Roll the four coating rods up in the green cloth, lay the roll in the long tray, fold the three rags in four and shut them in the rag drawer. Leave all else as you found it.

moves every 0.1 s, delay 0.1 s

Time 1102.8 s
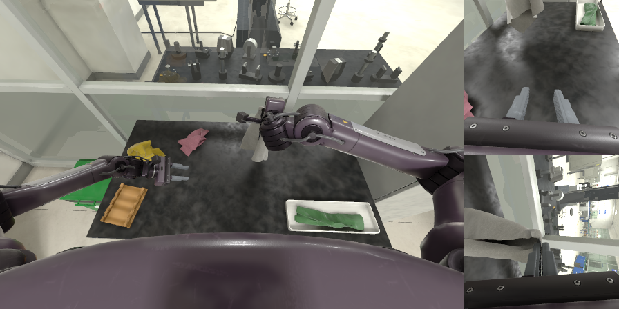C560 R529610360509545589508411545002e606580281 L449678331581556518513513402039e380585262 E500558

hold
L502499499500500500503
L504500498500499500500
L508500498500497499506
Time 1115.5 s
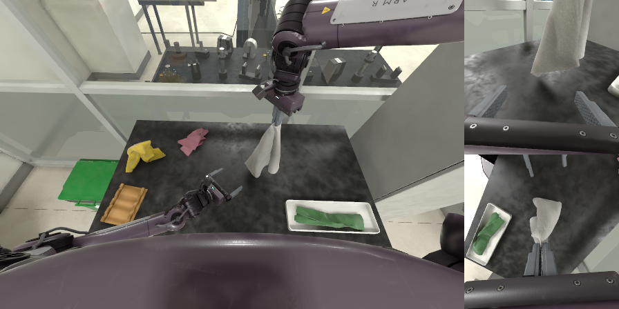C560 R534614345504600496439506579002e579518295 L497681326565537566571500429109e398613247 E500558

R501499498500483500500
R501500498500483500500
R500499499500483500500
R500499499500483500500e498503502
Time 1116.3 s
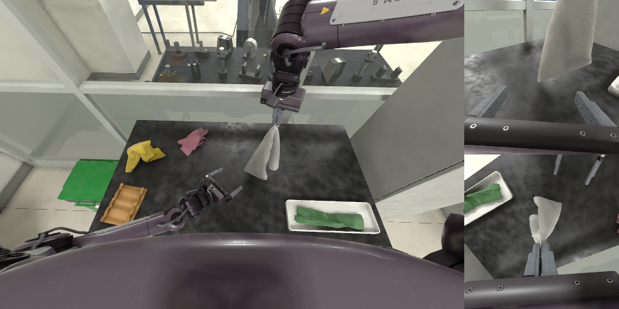C560 R534613345505600498408506538002e578516294 L497681326565537566571500429109e398612247 E500558

R501500499500483500500e500502501
R501499499500483500500e502505502
R501499498500483500500
R500499498500483500500
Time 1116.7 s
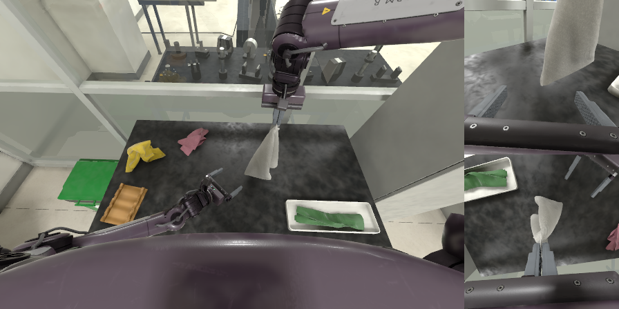C560 R534613345506600500401506512002e578516294 L497681326565537566571500429109e398612247 E500558

R500499499500483500500
R500499498500483500500e501502501
R500500498500483500500e504506502
R501500499500483500500
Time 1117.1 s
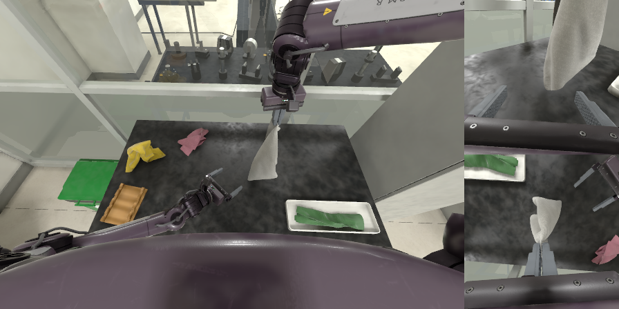C560 R534613345506600501401506486002e579516293 L497681326565537566571500429109e398612247 E500558

R501499499500483500500
R500499499500483500500
R500499498500483500500e501502501
R500499498500483500500e504506502
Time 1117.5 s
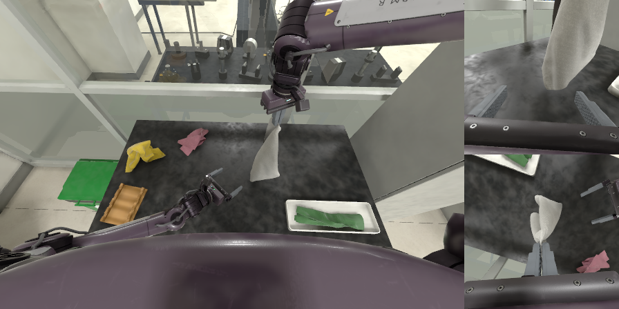C560 R534613345505600503408506460002e579515293 L497681326565537566571500429109e398612247 E500558

R500500499500484500500
R500500499500487500500
R500499499500491500500
R500499498500494500500
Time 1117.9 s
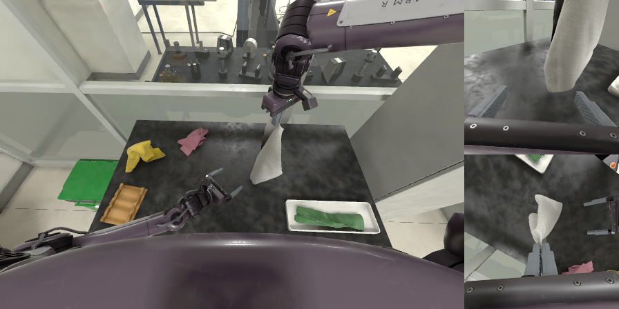C560 R534613345504600504420506440002e580516293 L497681326565537566571500429109e398612247 E500558

hold
hold
R501499499
hold
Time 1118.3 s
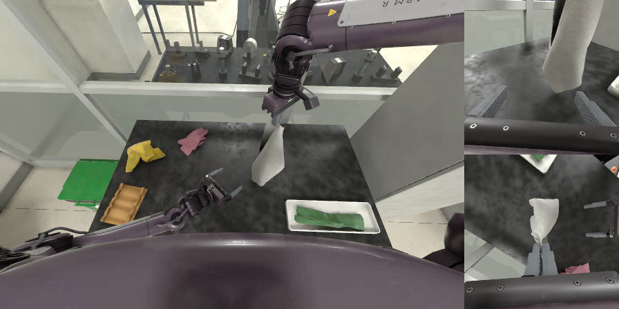C560 R534613345504600504422506438002e580516293 L497681326565537566571500429109e398612247 E500558

hold
hold
hold
hold
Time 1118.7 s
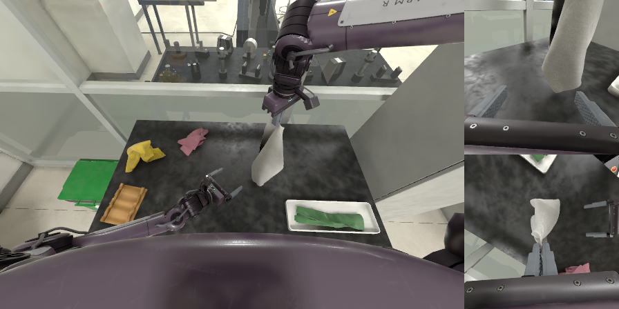C560 R534613345504600504422506438002e580516293 L497681326565537566571500429109e398612247 E500558

hold
hold
hold
hold
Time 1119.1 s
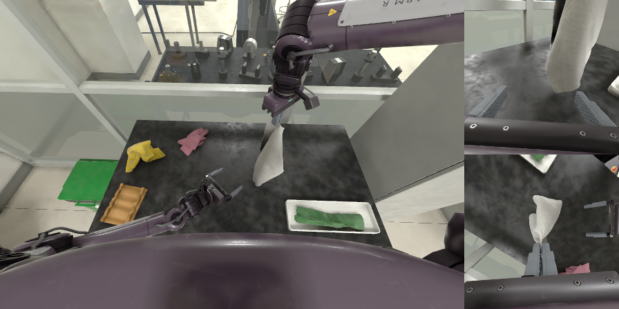C560 R534613345504600504422506438002e580516293 L497681326565537566571500429109e398612247 E500558

hold
hold
hold
hold
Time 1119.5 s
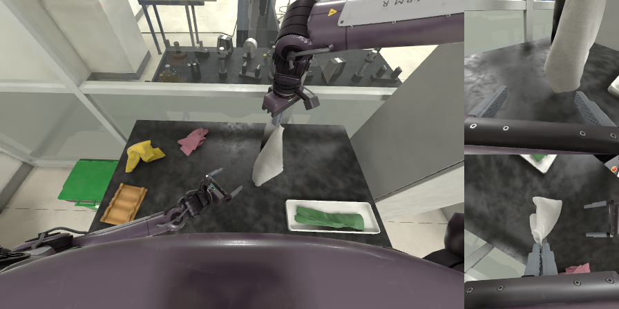C560 R534613345504600504421506438002e581516293 L497681326565537566571500429109e398612247 E500558

hold
hold
hold
hold
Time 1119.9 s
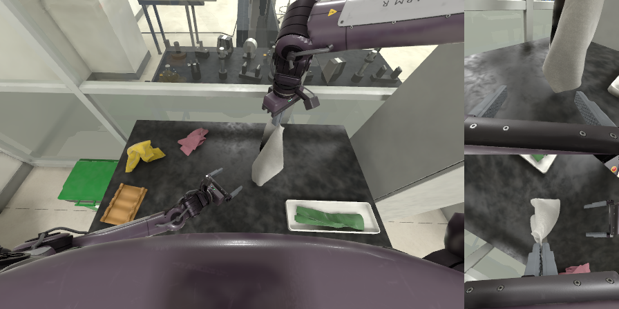C560 R534613345504600504422506438002e581516293 L497681326565537566571500429109e398612247 E500558

hold
hold
hold
hold
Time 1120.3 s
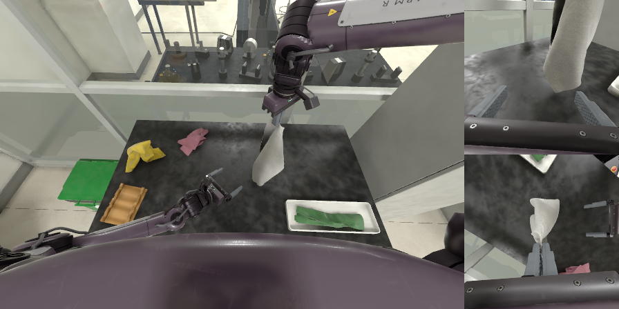C560 R534613345504600504422506438002e581516293 L497681326565537566571500429109e398612247 E500558

hold
hold
hold
hold
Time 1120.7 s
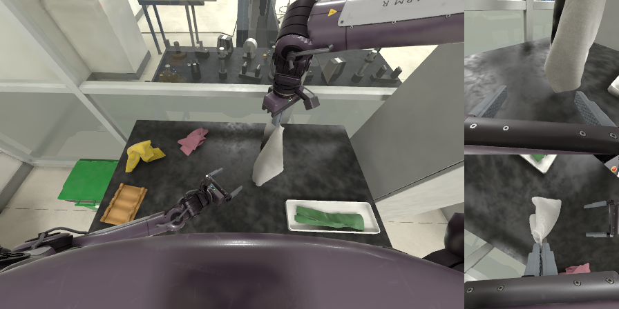C560 R534613345504600504422506438002e581516293 L497681326565537566571500429109e398612247 E500558

hold
hold
hold
L502496501500500500497
L503490503500501500493
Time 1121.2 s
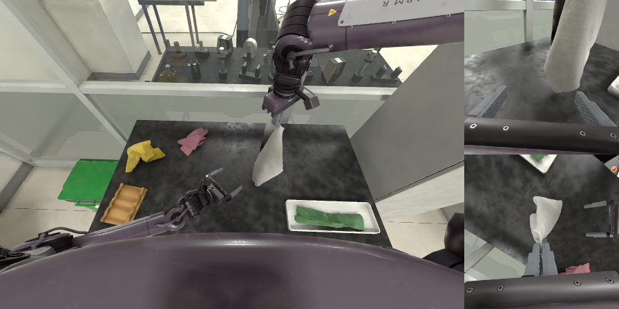C560 R534613345504600504422506438002e581516293 L497681326565537566571500429109e398612247 E500558

L505481506500502500500
L508475509500502500500
L510470511500503500500
L511468513500504501493
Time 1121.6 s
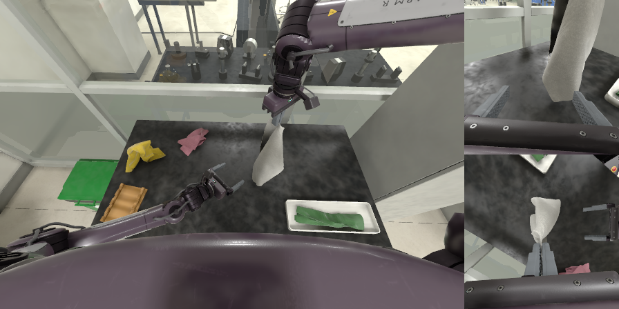C560 R534613345504600504422506438002e581516293 L500672330567537564569500428102e396611249 E500558

L512469513500504501500e497491517
L512471512500504500493e499492517
L512474511500504500500e501494515
L512476511500504500493e503496515
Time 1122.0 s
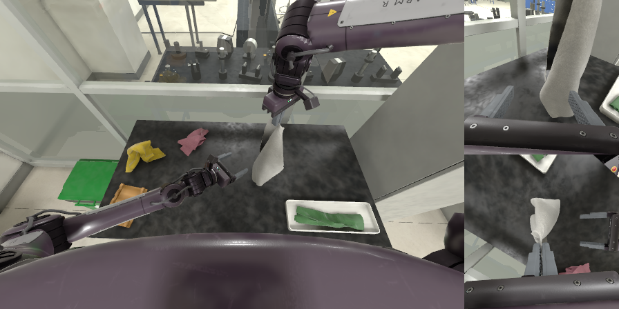C560 R534613345504600504422506438002e580516293 L505659336571538560564501423088e395607255 E500558

L512479510500504500500e504497515
L512482509500504500493e506498514
L512485509500503499500e508498514
L512489509500503500493e509499514
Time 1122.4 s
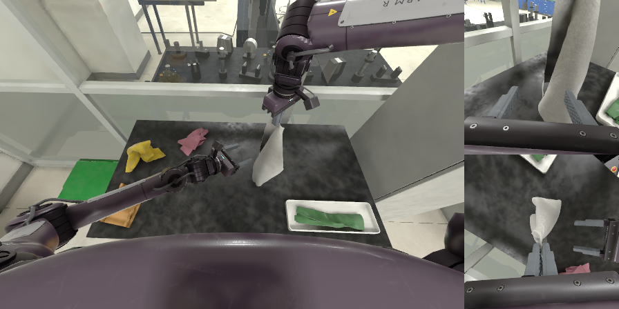C560 R534613345504600504422506438002e581516293 L510650341574538555560500420074e396606261 E500558

L512493508
L512494508500501500493
L512494507
L512495507500500500493
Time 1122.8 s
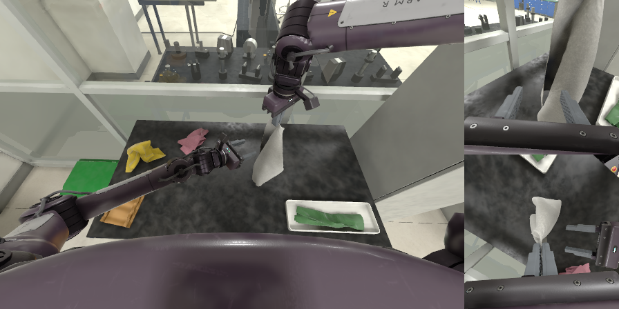C560 R534613345504600504422506438002e580516293 L515647345576538553558500418060e400606266 E500558

L510497506
L509497505500500500493
L506498503
L503499501500500500493
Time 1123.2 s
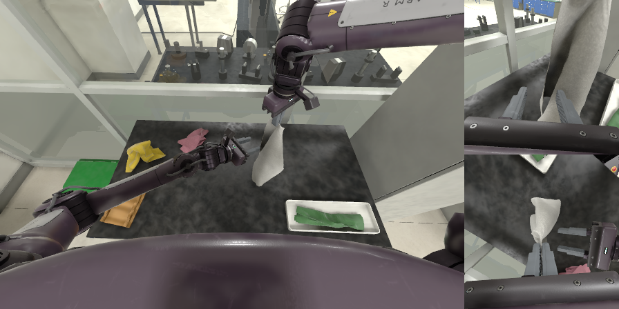C560 R534613345504600504422506438002e580516293 L520646348576538553558500418046e404607269 E500558

L501500499
L501499498501500500493
hold
L500499499500500500493
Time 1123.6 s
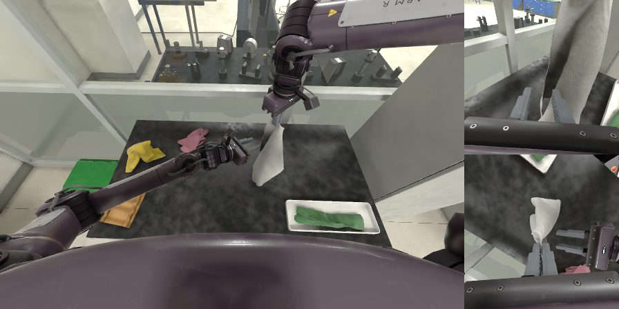C560 R534613345504600504422506438002e581516293 L520646348576538554558501418032e405607269 E500558

hold
hold
L501500500
L503500501
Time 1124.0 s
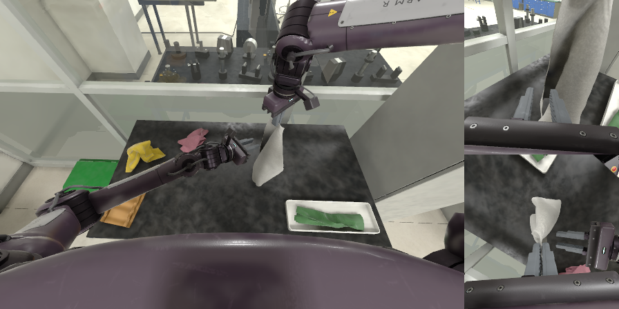C560 R534613345504600504421506438002e581516293 L520646349576538553558500418025e405607270 E500558

L506499503
L509499505
L511499506
L512499507
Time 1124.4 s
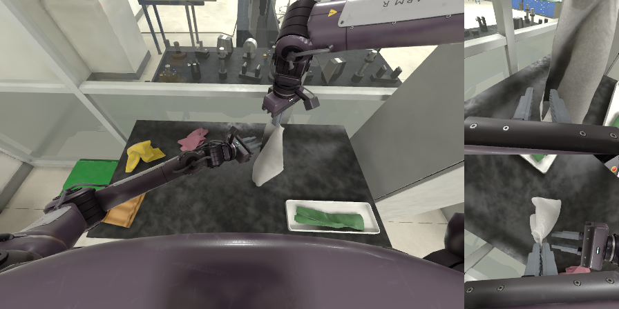C560 R534613345504600504422506438002e581516293 L524646351576538553558500418025e407608271 E500558

L511499506
L510500505500500500497
L510503505
L510505505
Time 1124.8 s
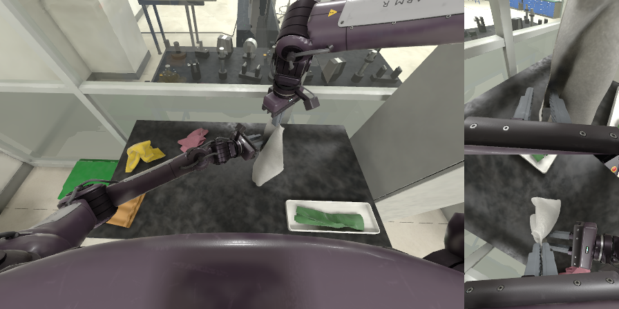C560 R534613345504600504422506438002e580516292 L529647354576538553558500418025e414609274 E500558

L510507504
L508508503
L505509502
L502510501
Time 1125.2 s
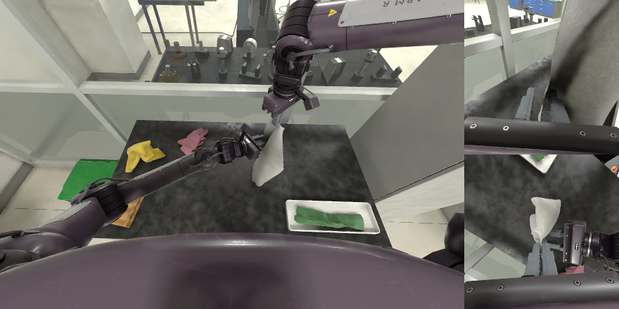C560 R534613345504600504422506438002e580516292 L533650356576538553558500418022e418610275 E500558

L501511500
L500511499500499500497
L500512499e506501502
L500513499
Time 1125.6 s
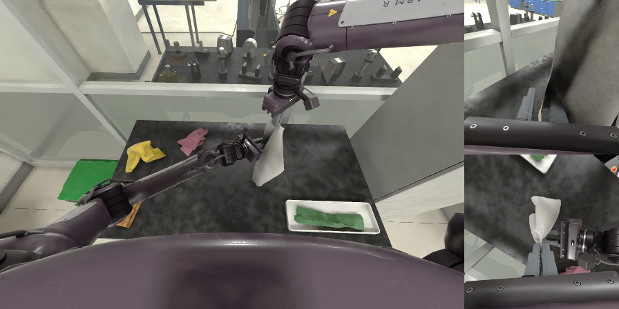C560 R534613345504600504422506438002e580516292 L533655356575538554558500419019e421611275 E500558

L500514499
L500515499
L500514499
L499513499
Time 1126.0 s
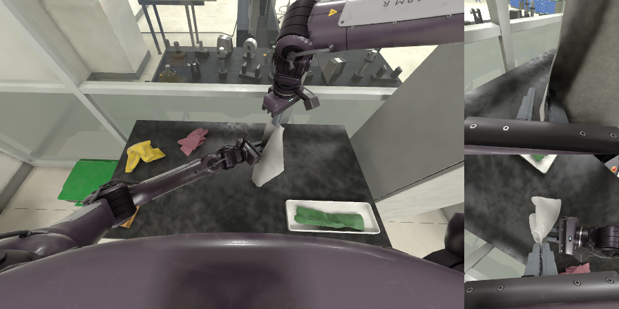C560 R534613345504600504421506438002e580516292 L534662357575538554558500419019e423612275 E500558

L499509499
L500505499
hold
L499500498
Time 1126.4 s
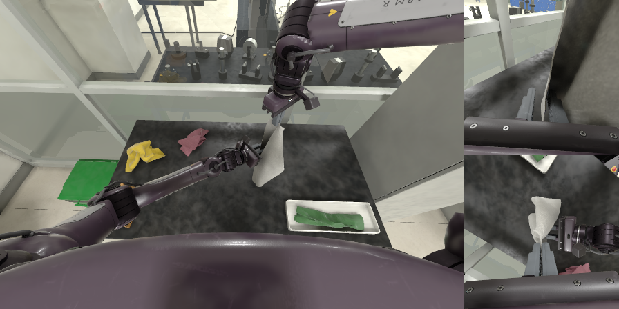C560 R534613345504600504422506438002e580516292 L534666357575538554558500419019e425613275 E500558

hold
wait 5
L500500499501500499500
L500501499501500498497
L500504498502500498500
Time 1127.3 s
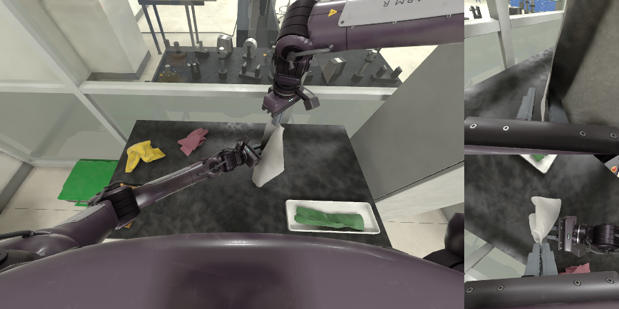C560 R534613345504600504421506438002e580516292 L534666357576537554558500419019e425613274 E500558

L499505497503500497500
L499508497503500495500
L500508497503500495500
L500508497504500495500
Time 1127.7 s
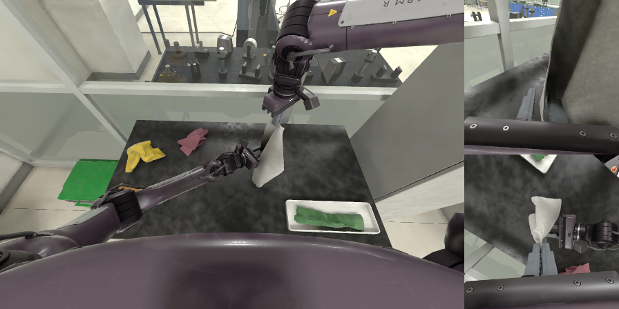C560 R534613345504600504422506438002e580516292 L534669356577531555558500419016e427615273 E500558

L500508497504500495500
L500509496504500495500
L500508497504500494500
L499508497503500495500
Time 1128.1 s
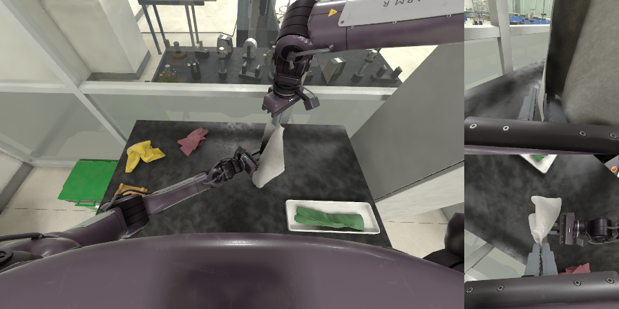C560 R534613345504600504421506438002e580516292 L534673355579522557558500419016e431617270 E500558

L499506497503500496500
L499503498502500497500
L499502498
hold
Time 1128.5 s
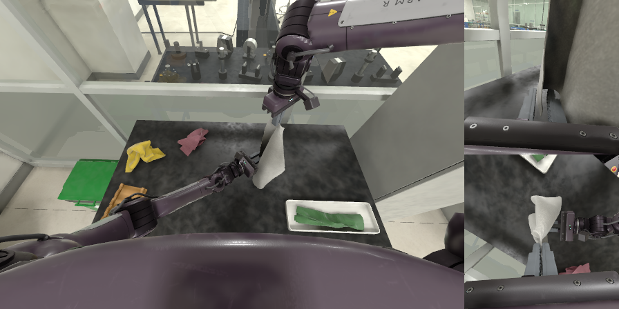C560 R534613345504600504421506438002e580516293 L534676355581515557558500418016e436619269 E500558

hold
L500499499
hold
hold
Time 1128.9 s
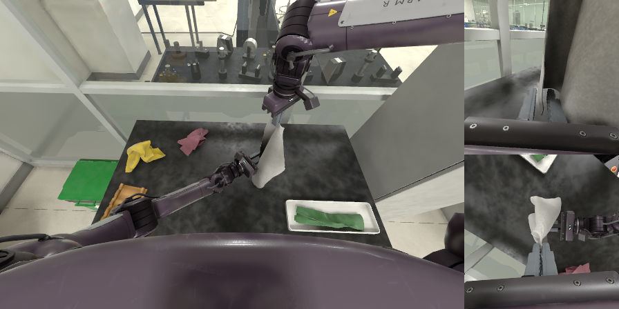C560 R534613345504600504422506438002e580516293 L534677355581515557558500418016e436619269 E500558

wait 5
L499499499501500500493
hold
hold
hold
